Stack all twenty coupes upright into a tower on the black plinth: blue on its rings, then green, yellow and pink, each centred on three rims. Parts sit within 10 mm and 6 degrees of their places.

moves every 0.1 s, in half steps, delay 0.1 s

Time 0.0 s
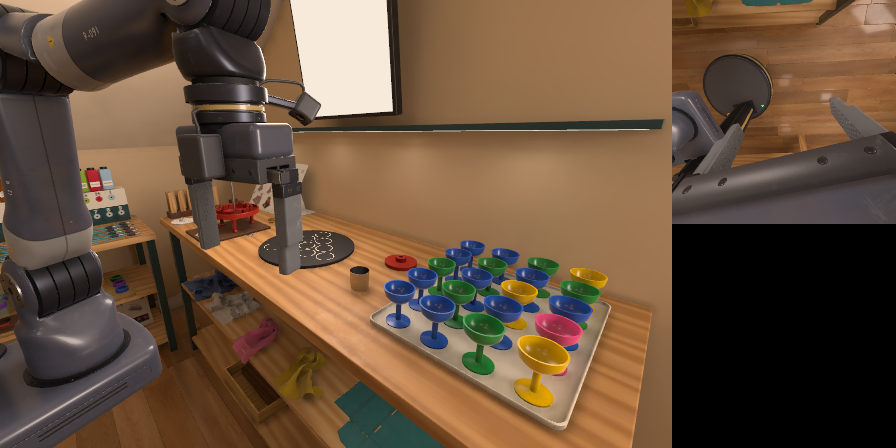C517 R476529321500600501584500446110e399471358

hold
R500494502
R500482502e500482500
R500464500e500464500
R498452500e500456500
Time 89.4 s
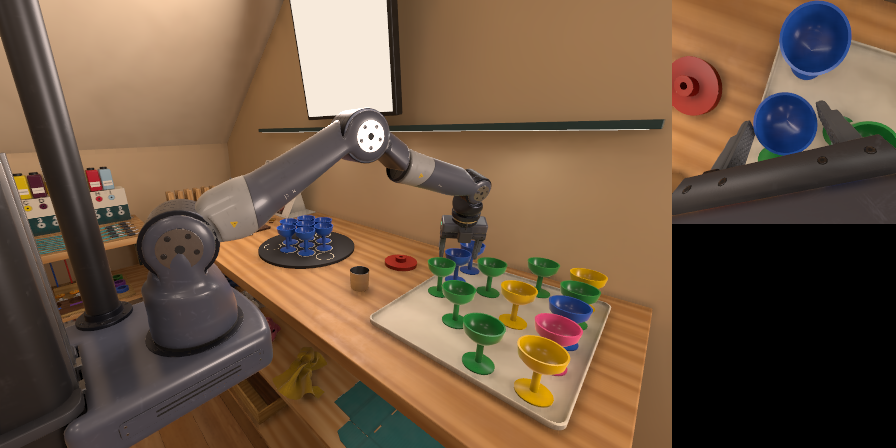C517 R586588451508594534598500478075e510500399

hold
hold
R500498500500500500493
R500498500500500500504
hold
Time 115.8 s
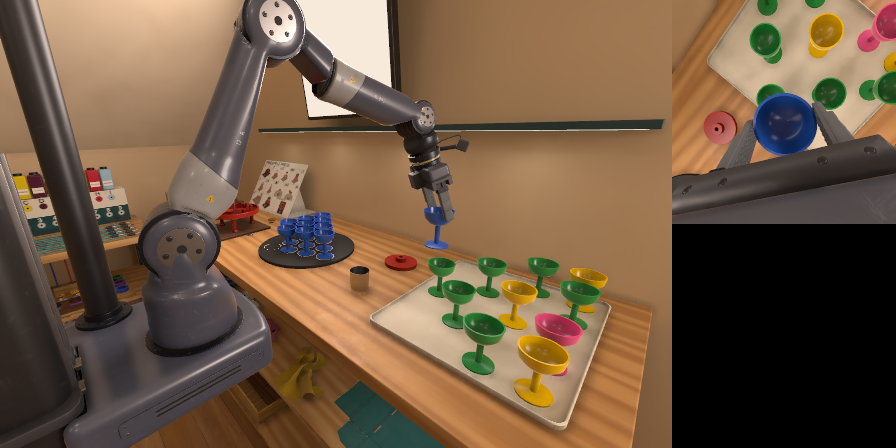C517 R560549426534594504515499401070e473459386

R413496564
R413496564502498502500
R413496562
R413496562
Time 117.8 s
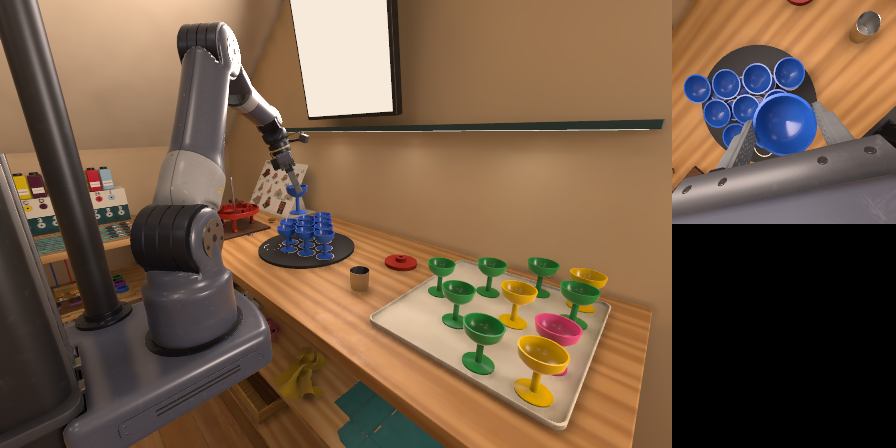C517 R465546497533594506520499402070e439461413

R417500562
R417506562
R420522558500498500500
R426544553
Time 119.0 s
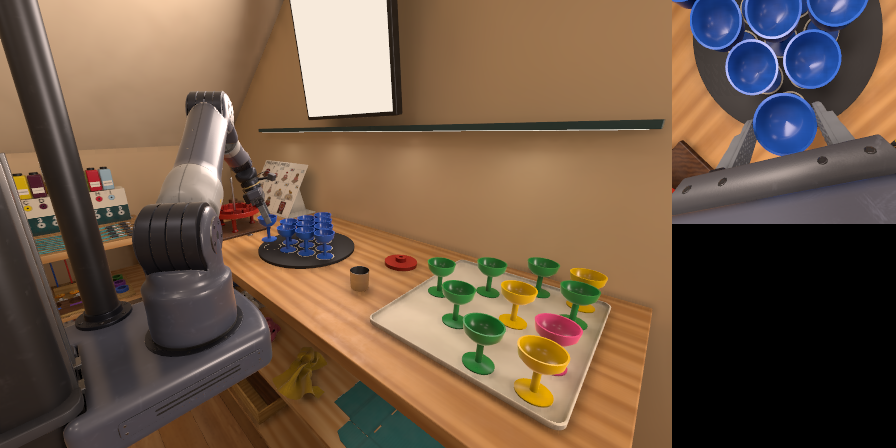C517 R435580520534594506521499402070e424487440

hold
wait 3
R502498496
hold
R502498496
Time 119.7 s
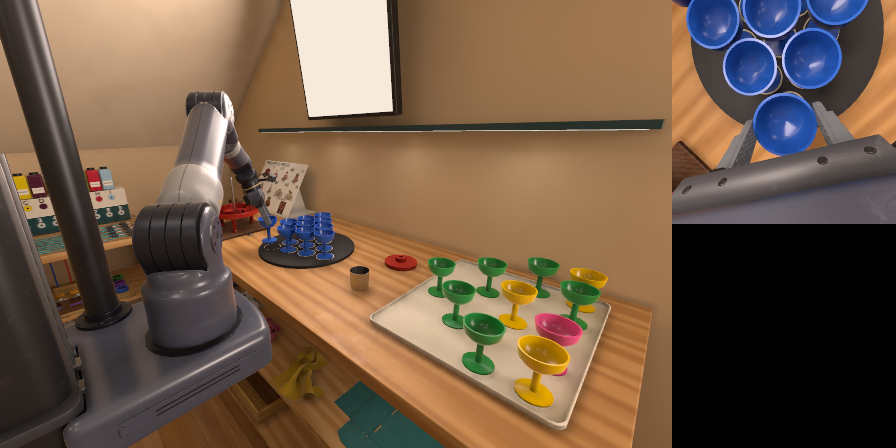C517 R435581520534594507521499402070e425487440

hold
hold
R506508499
R510520499
R508526499
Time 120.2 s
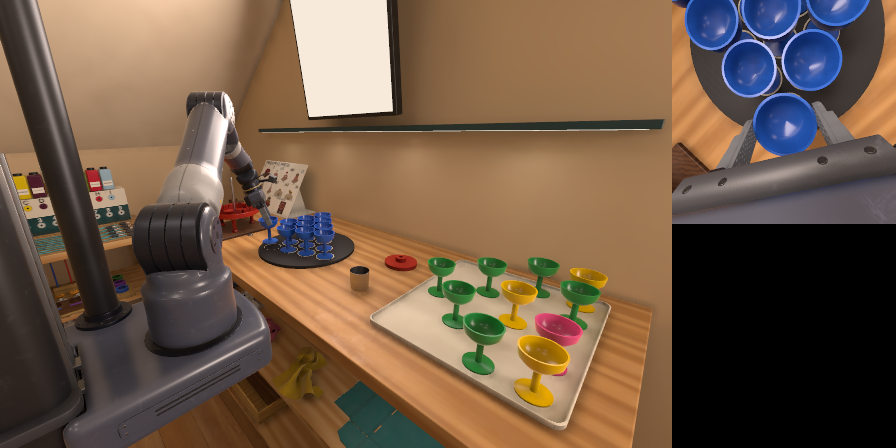C517 R436582520534594507521499402070e425487440

R504522498
R502514498
R502508498500500500514
R500504498
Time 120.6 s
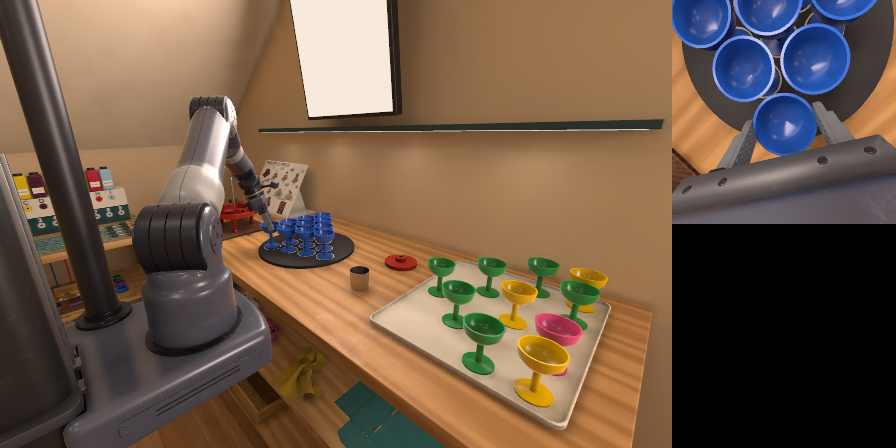C517 R437587520534594507521499402071e425489442

hold
hold
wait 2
R504474496502498500500
R513450491
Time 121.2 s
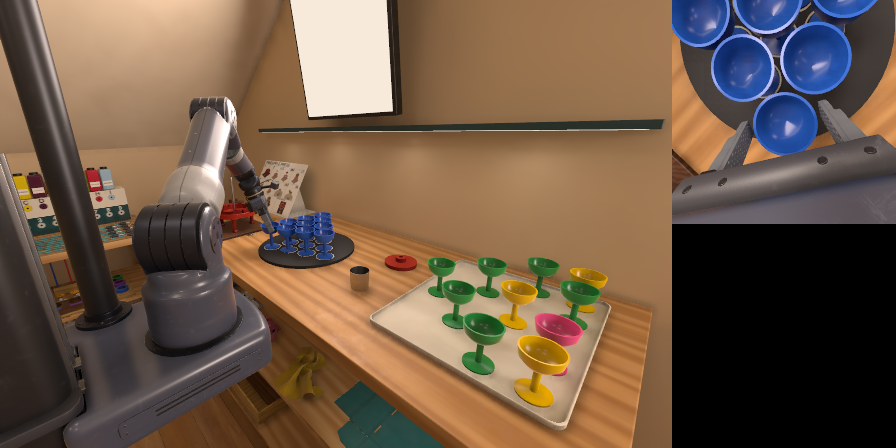C517 R437587520534594506521499402084e425490442

R543446474
R573456457500498500503
R592470449
R598484448500496500500
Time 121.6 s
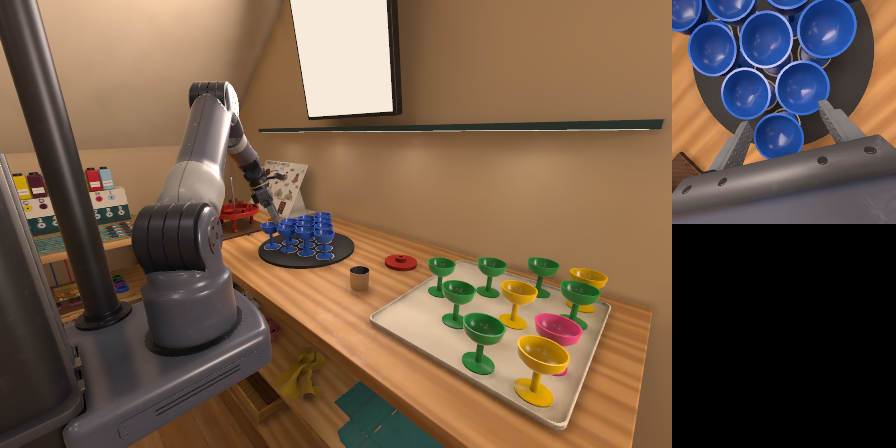C517 R445577515533594508523500403088e430481436

R598494448500496500500
R596498447500496500500
R598500446500496500500
R600502446500496500500
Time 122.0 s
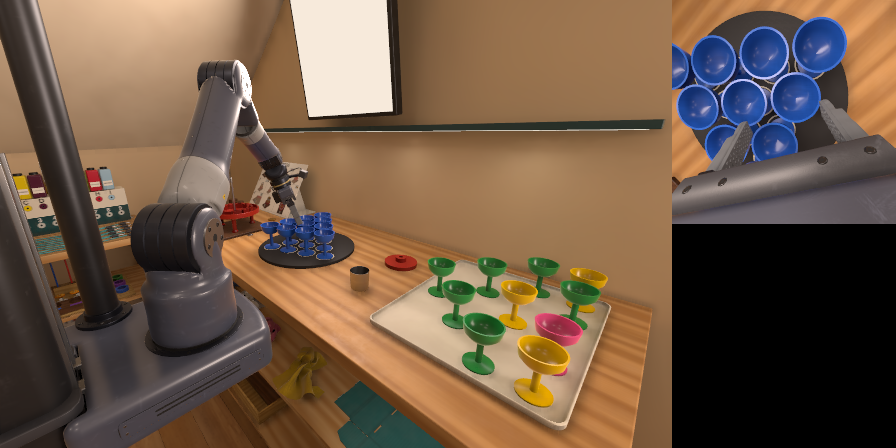C517 R467575504533594509525501403087e440473428

R598502446500496500500
R598500446500496500500
R596500445498494500500
R598502446
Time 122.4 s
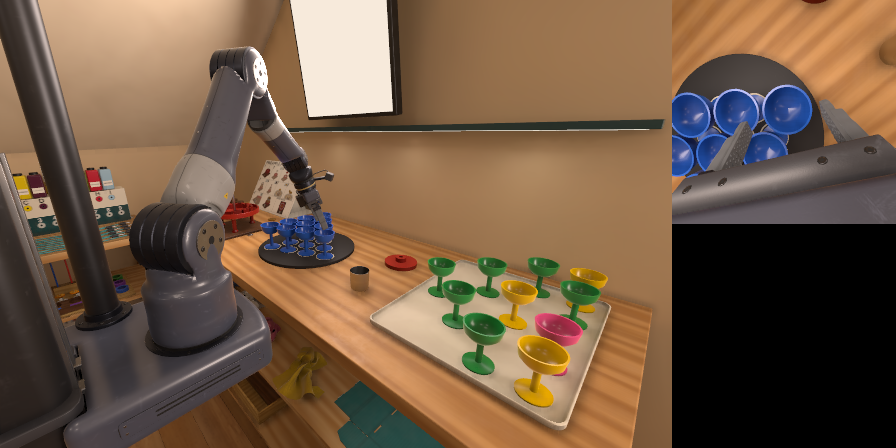C517 R488576493532594511529501404087e450469422

R598502448500496498500
R598502446500494498500
R598500446500494500500
R598500446500496500500
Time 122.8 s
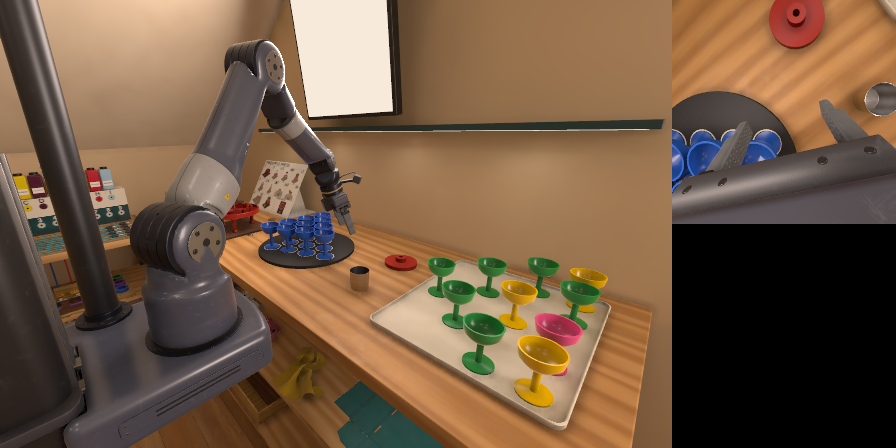C517 R510577482532594511533500406087e460468416

R598502448500494500500
R596502447500494500500
R596502445500496498500
R598500446500496498500
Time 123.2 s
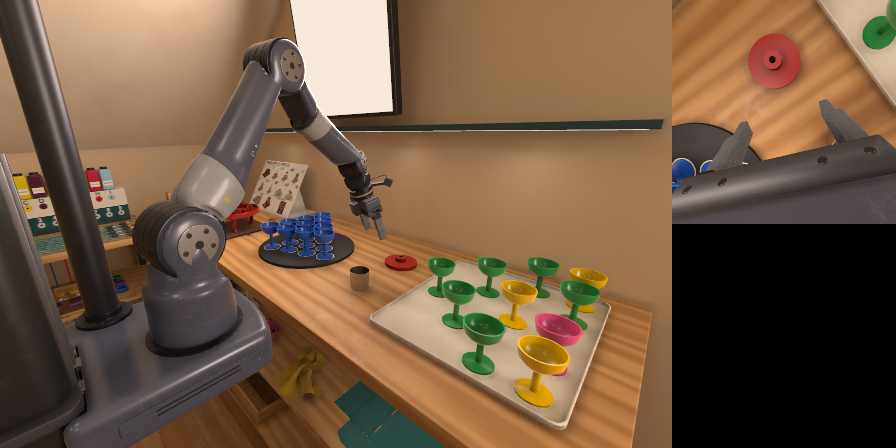C517 R531577470531594513537501407087e471469411

R596500447500494500500
R596502447500494500500
R596502447500496498500
R598502446500496498500
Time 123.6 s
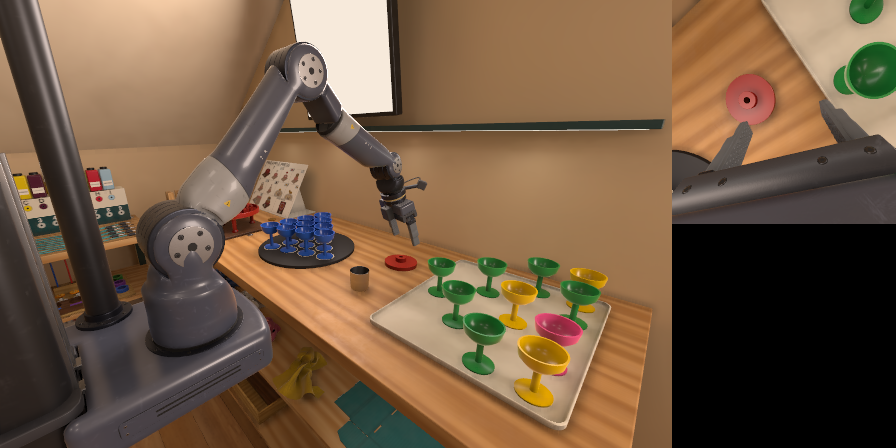C517 R553578459530594514541501409087e482473406

R596500447500496500500
R596500447500496500500
R596502447500496500500
R598502446
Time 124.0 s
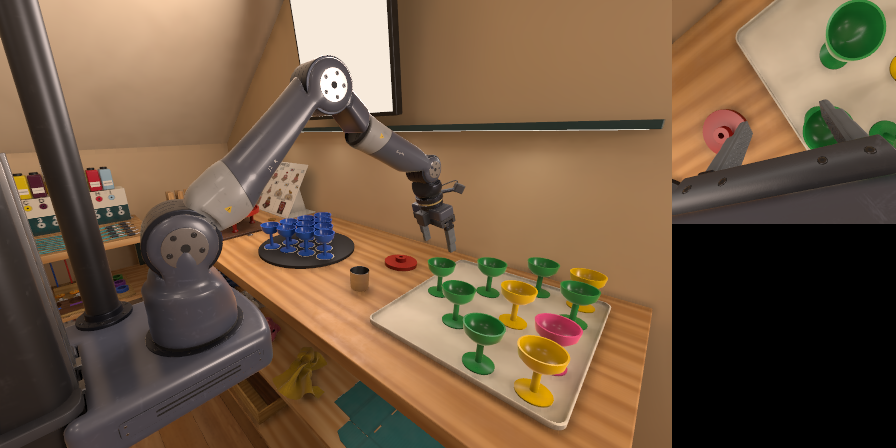C517 R574579448530594515544501410087e494480401

R596500445500498498500
R592500449500496498500
R574500459
R551500471
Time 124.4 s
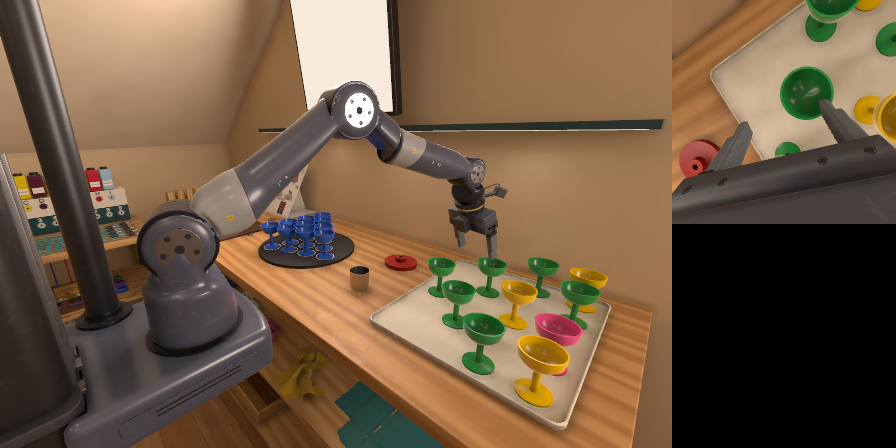C517 R598579435530594516546501411087e508494395

R526498483
hold
hold
hold
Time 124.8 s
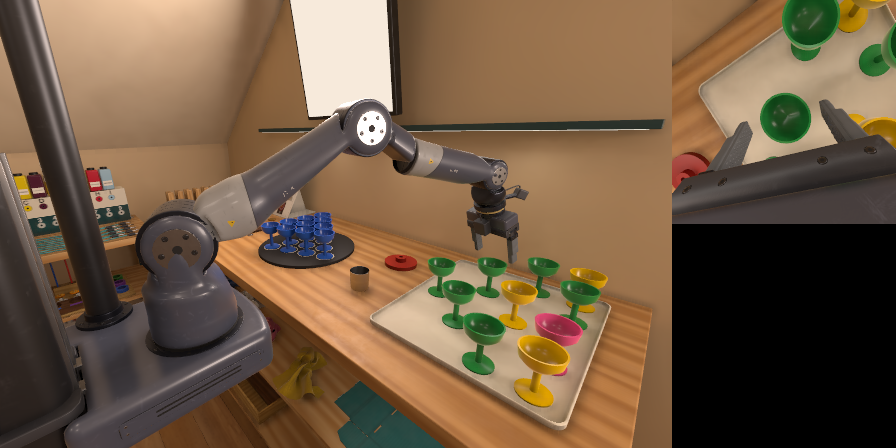C517 R603579432530594516546501411087e510497394

hold
hold
R498498502
hold
hold
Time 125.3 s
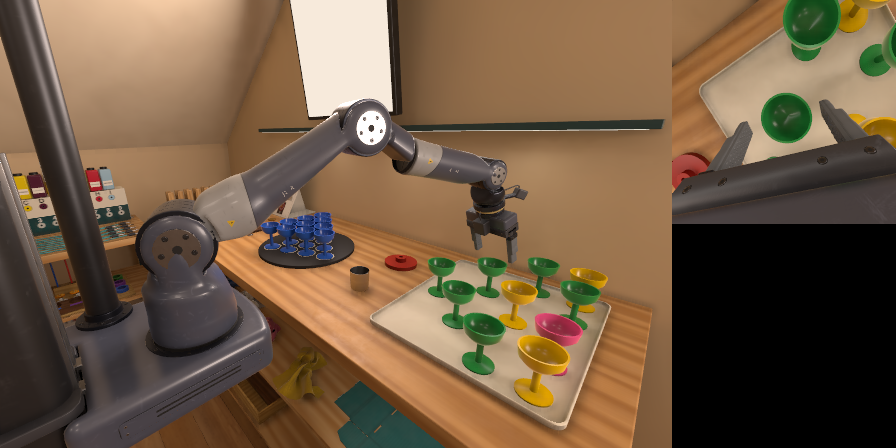C517 R603579433530594516546501411087e510497395

hold
R498516500
R500532500
R500538500
R500530500498500498497
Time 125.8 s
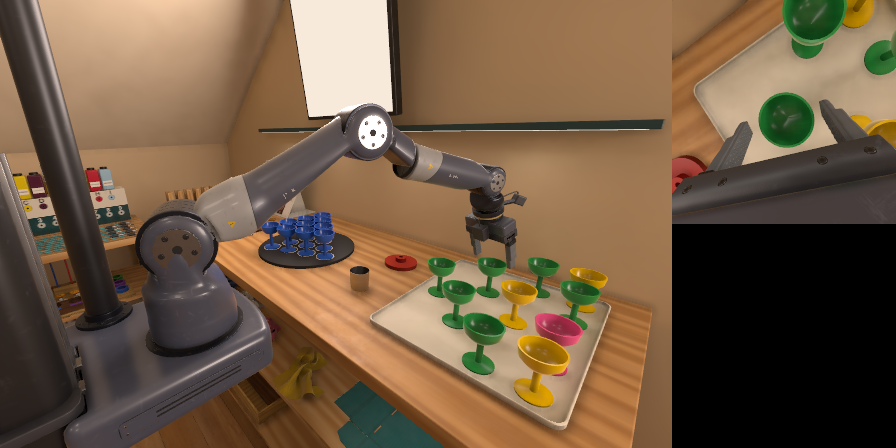C517 R603585433530594516546501411087e511500395

R498520500
R498510500500500500500
hold
hold
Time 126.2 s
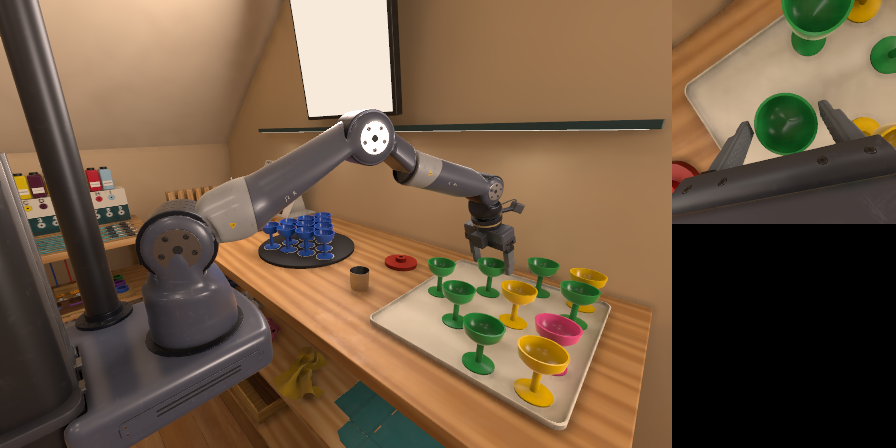C517 R603588433530594516546500411084e512501396

R498498498500500500481
hold
R498500500
R498500500
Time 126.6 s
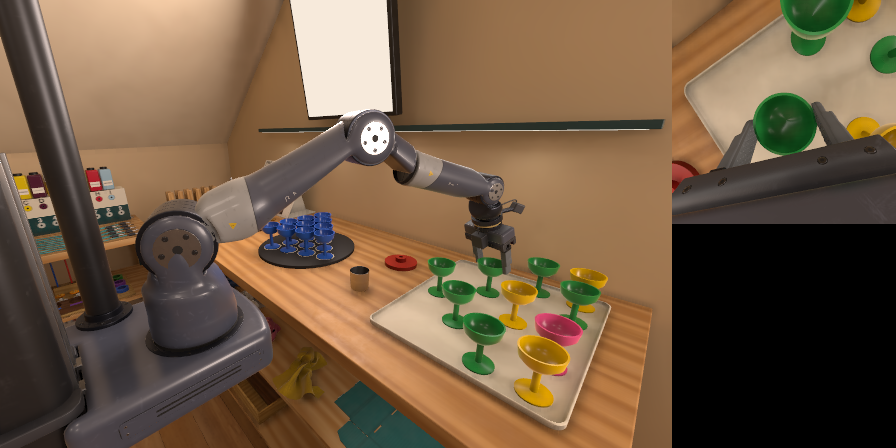C517 R603588433530594516546500411069e512501396

hold
R498500500500500500495
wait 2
R498478500
R496452500502500498500
R485422507502500498500
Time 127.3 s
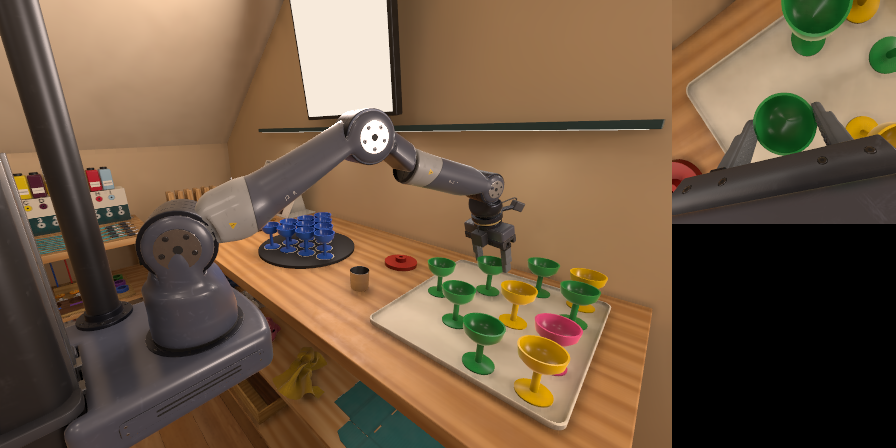C517 R603586433530594516546500411069e511501396

R470408517
R453414531
R435430542500498500500
R424450553
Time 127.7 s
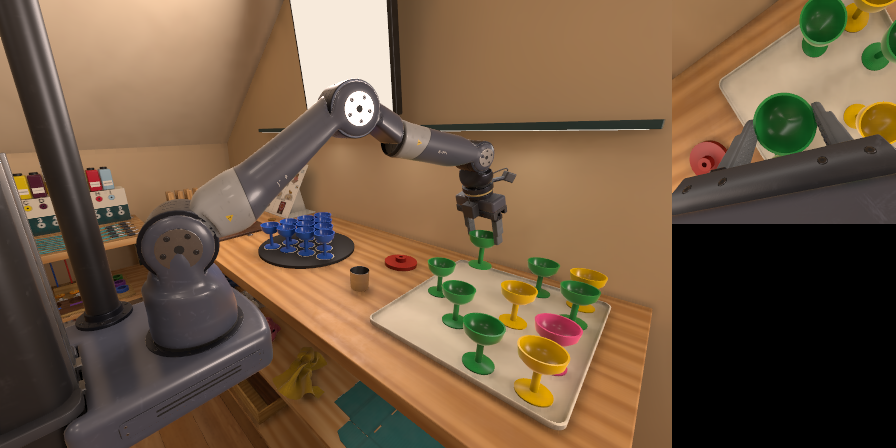C517 R595568438531594516546500411069e504489396

R416464558500498502500
R414480560500498502500
R412488559500496500500
R412492559500496500500
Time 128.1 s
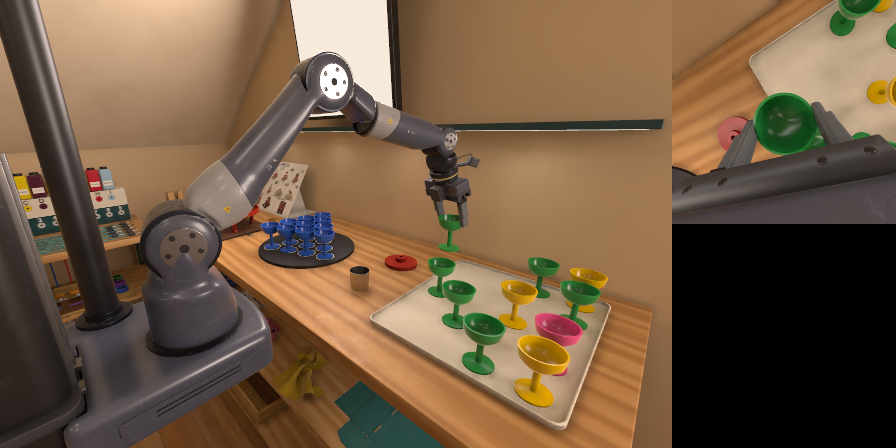C517 R575561453530594517548500412069e490476401

R412492559500496500500
R411494561
R412494559502496500500
R412494559
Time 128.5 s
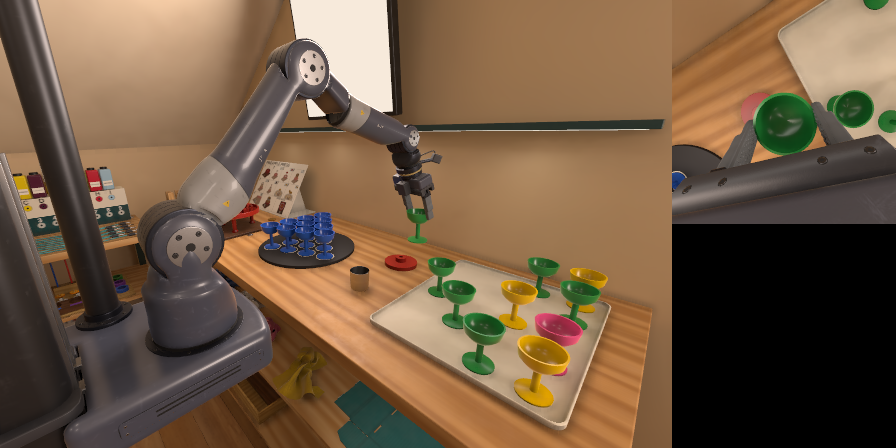C517 R558560465530594517550500413069e482471404

R411494561500496500500
R411494561500496500500
R412494559500496502500
R414494558500496502500
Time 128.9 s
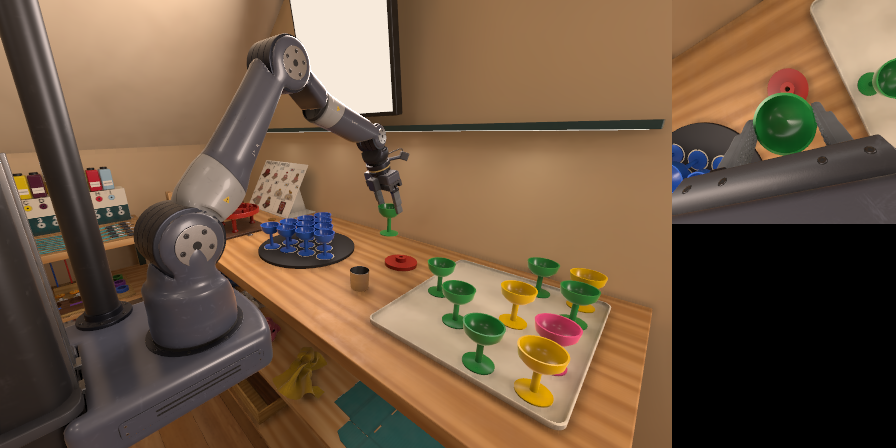C517 R539559479530594518553500415069e472468409

R412494559500496500500
R412494559502496500500
R414494560502494500500
R414494560
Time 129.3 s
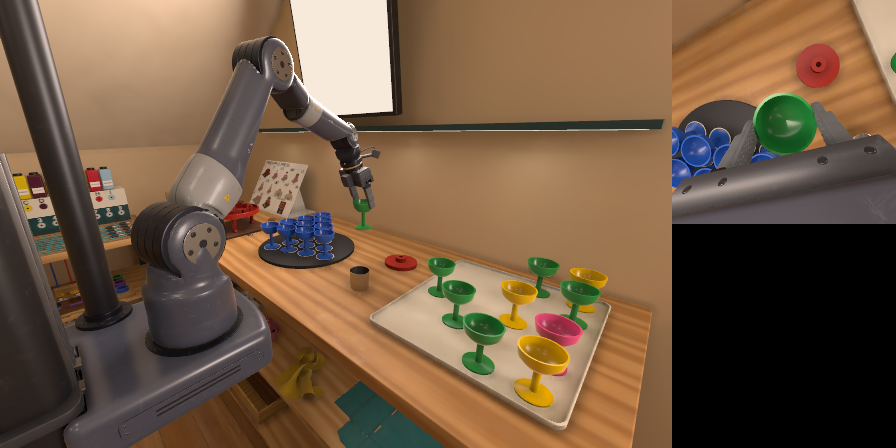C517 R520559492529594519555500417069e464467414

R411494561500496500500
R414494560500496500500
R414496560
R414494558500496502500
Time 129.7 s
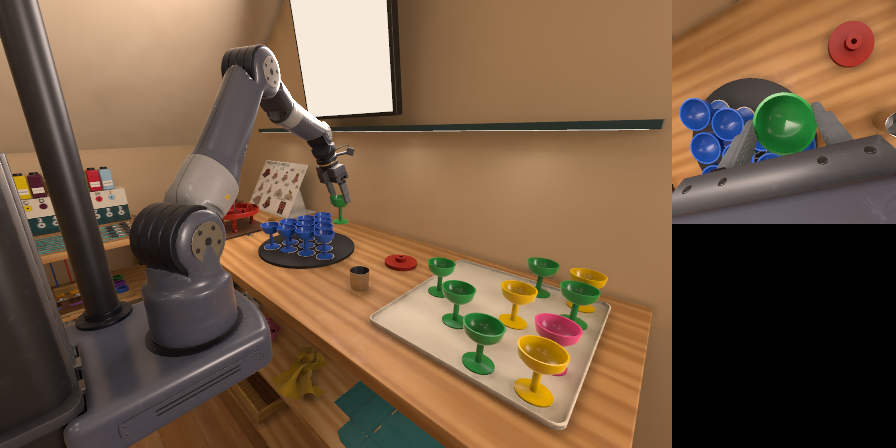C517 R498558508529594520557500418069e454470422

R412494559
R412494559502496500500
R414496560
R416496558502498500500
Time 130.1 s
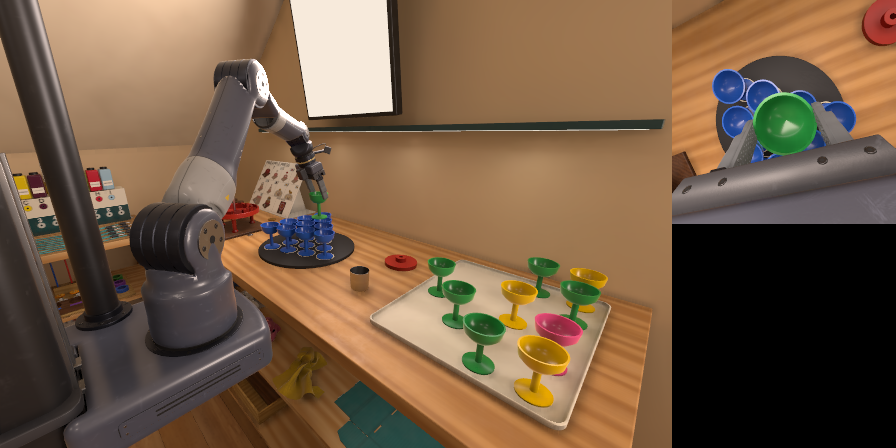C517 R481557520528594520560500420069e449473428

R418500556
R435504544500498500500
R455510530
R476506514
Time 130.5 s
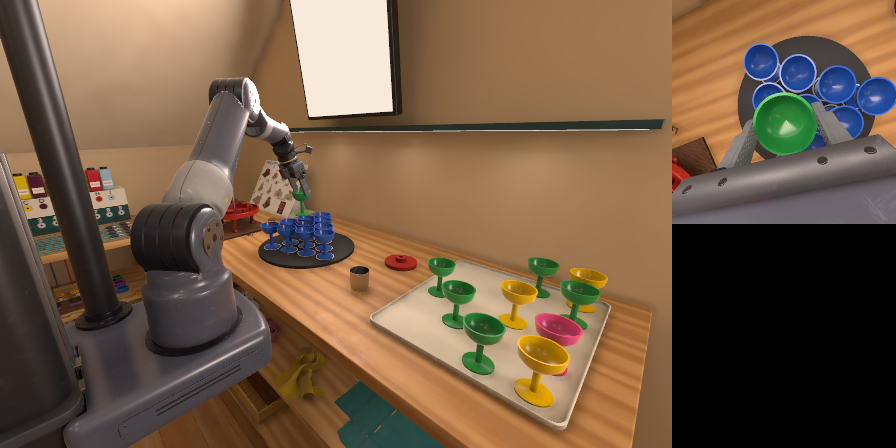C517 R464558532528594520560500420069e440482437

hold
hold
hold
hold
